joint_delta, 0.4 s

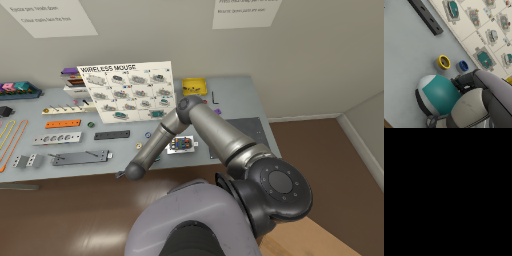R joints 77 -7 56 99 42 86 -44, 350 131 8, 0 1 -100, 98 -22 0, 56, tips 13 9 104, 17 80 107, 3 76 105, -11 76 102. Torso joints 819. Base. Head -20 64. Camera 109 -22 686, 42 -15 -90, -34 -94 0

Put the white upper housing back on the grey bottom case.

R514506510519509510499483t502537490i500482501m501483498r501493500 B500500500
